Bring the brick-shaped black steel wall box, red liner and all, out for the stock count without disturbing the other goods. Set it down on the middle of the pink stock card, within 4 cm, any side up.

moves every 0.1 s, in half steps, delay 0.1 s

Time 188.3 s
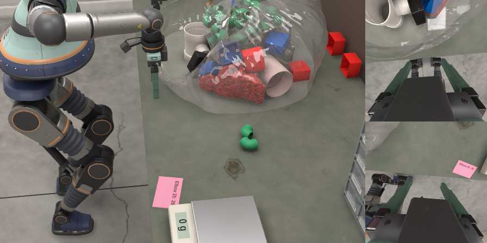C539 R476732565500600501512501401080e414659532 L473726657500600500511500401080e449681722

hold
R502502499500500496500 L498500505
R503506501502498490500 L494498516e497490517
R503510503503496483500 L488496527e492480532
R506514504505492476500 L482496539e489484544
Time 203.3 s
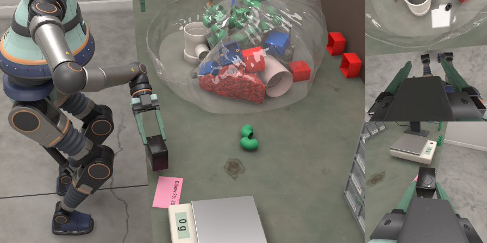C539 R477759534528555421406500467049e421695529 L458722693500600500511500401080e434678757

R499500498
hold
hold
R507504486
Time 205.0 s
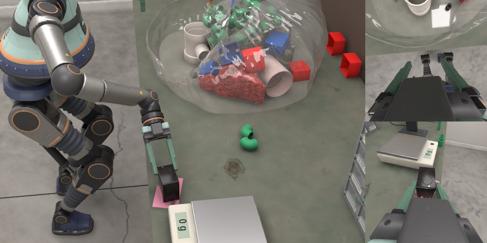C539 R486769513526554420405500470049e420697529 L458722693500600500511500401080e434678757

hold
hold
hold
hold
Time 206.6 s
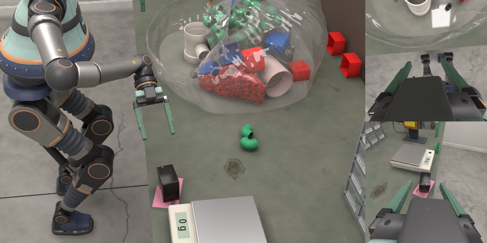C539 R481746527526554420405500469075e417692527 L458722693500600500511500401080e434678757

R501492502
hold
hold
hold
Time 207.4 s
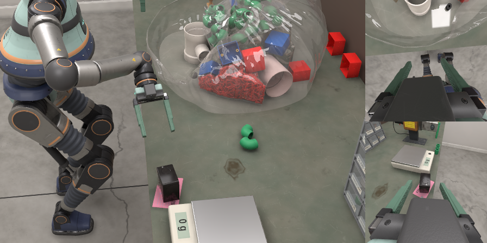C539 R481744528526554420405500470075e417691527 L458722693500600500511500401080e434678757

hold
hold
hold
hold
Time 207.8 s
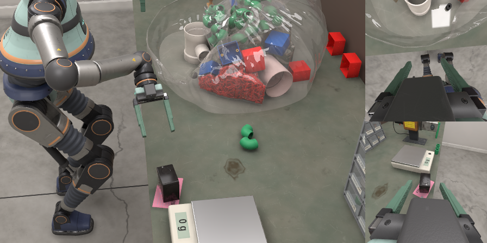C539 R481744528526554420405500470075e417691527 L458722693500600500511500401080e434678757

done
